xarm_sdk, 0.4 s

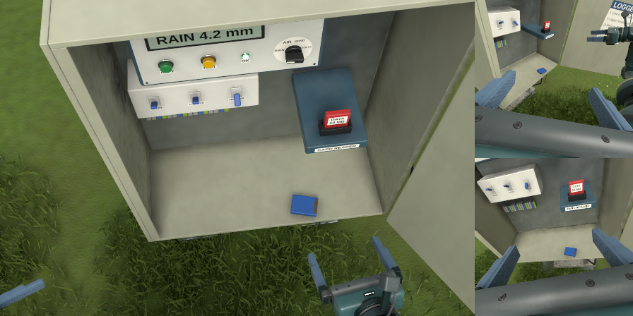R 362 -366 416, 93 12 -36, 14 -99 1, 110. L 295 131 481, 46 -83 -31, -88 -48 -3, 110. Camera 77 -179 1343, 48 -2 -88, -11 -99 -4
right.set_servo_cartesian([361.8, -366.2, 416.5, 178.5, -69.2, 9.2])
right.set_gripper_position(850)
left.set_servo_cartesian([294.5, 130.9, 481.0, -175.2, -72.1, -65.9])
left.set_gripper_position(850)

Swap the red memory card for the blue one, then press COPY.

right.set_servo_cartesian([361.7, -366.3, 382.5, 178.5, -69.1, 9.2])
left.set_servo_cartesian([294.5, 130.9, 447.1, -175.2, -72.1, -65.9])
